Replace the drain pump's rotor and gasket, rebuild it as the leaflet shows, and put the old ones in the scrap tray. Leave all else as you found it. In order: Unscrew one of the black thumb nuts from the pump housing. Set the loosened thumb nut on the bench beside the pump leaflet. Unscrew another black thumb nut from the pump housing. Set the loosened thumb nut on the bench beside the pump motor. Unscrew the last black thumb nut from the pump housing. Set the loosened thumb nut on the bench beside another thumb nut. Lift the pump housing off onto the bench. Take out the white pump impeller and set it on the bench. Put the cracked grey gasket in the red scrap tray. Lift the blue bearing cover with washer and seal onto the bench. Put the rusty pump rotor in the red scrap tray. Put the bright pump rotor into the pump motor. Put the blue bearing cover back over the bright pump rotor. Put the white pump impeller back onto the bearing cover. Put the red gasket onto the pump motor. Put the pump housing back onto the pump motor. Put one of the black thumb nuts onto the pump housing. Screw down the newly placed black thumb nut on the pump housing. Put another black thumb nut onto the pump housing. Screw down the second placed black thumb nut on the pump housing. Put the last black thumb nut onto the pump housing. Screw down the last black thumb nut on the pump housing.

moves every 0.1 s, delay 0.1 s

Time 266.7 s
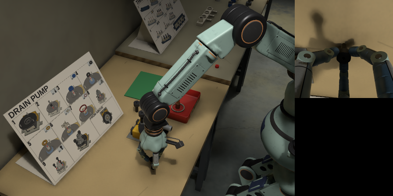C540 R507732437500600500424500436021t500482646i516509646m484509646e569615465

R500492500500498500500i485492492
R500484500500494500500t500507497i490495495m510493495
R501474502500482500500
R500467504500468500500
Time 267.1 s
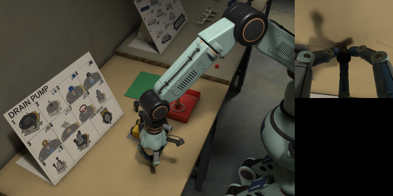C540 R507729437500600500426500432021t500481646i516509646m484510646e570614465

R501464508500457500500t500509496i489495495m511493494
R501466512500450500500t500510496i487494494m512492493
R501471516500448499500t500511495i486493493m514491492
R501476519501447499500t500512494i485492492m515491491
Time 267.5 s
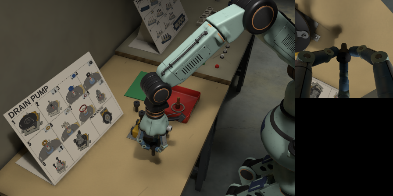C540 R507714440499600500478500403022t500481646i516509646m484509646e576606469

R502481523501447500500
R503486527500446500500t500512495
R503492531500446500500
R502497531501448500500
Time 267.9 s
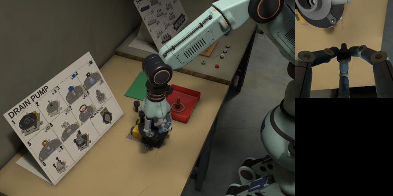C540 R508705450500600500555500416021t500482646i516509646m484509646e580600475

R501502526501451500500
R502507519501456499500
R501511511501470499500
R500512505500484500500
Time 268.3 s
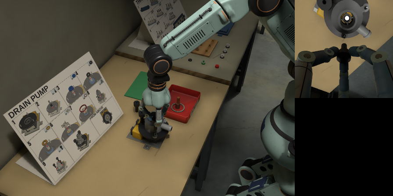C540 R509706461500600500596500474021t500481646i516509646m484509646e581599480

R500508502500493500500
hold
hold
hold
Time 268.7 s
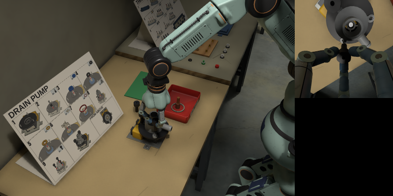C540 R509709463500600500599500488021t500481646i516509646m484509646e580600480

Rm514490492
R500502499
R500504499
R500505500
R500504500
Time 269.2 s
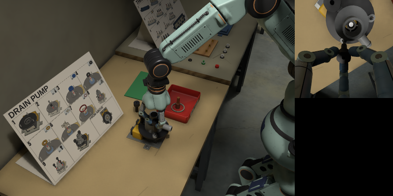C540 R509710462500600500599500488021t500481646i516509646m484509646e580600480

R500504500
R500505500
R499505500
R499505500
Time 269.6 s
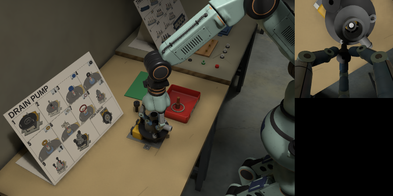C540 R509712463500600500599500488021t500481646i516509646m484509646e579601480

R500505500
R501505500
R500504500
R500504500
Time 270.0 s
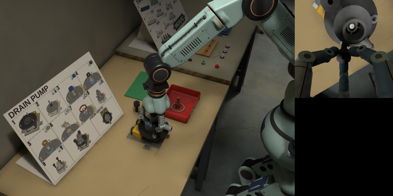C540 R509714463500600500599500488021t500481646i516509646m484509646e578602480

R500503500
R500503500
hold
R500502500
